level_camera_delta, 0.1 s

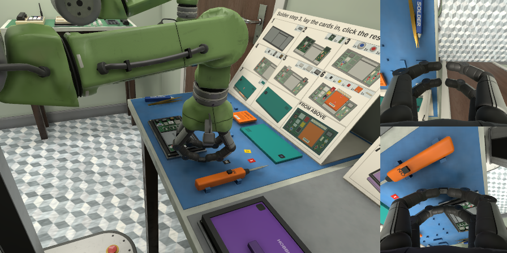R 45 333 427, 0 98 17, -100 0 0, 11, tips 18 -13 131, 18 14 131, -18 6 130, -18 -6 130. L -2 265 803, 1 100 0, -38 0 92, 6, tips 19 11 130, 18 -11 130, -18 -11 131, -18 11 130. Base. Camera 350, 3 53 85, 100 -6 0

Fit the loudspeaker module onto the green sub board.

R499497514500532500489t500504498i500493497m500496497r500504497 L500500500500500500499t500499500i500500500m500500500r500500500 B500500500
